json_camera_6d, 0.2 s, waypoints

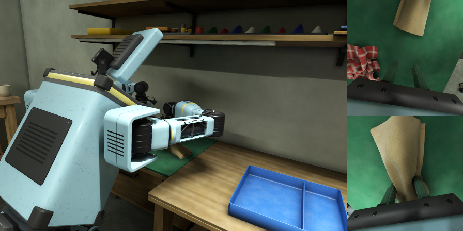R -18 164 1217, -5 96 26, 60 -18 78, 42. L -187 43 1323, -1 97 23, -60 18 -78, 39. Base. Camera 513, 5 -96 -27
{"right": {"position": [-0.018, 0.164, 1.217], "rotation": [-0.801, -0.193, 0.567, 0.597, -0.185, 0.781], "gripper": 0.042}, "left": {"position": [-0.187, 0.043, 1.323], "rotation": [0.801, 0.151, -0.580, -0.599, 0.178, -0.781], "gripper": 0.039}, "base": [0.000, 0.000, 0.000]}

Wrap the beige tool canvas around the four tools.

{"right": {"position": [-0.018, 0.165, 1.217], "rotation": [-0.799, -0.195, 0.569, 0.600, -0.188, 0.778], "gripper": 0.038}, "left": {"position": [-0.186, 0.043, 1.323], "rotation": [0.804, 0.155, -0.574, -0.594, 0.165, -0.787], "gripper": 0.039}, "base": [0.000, 0.000, 0.000]}
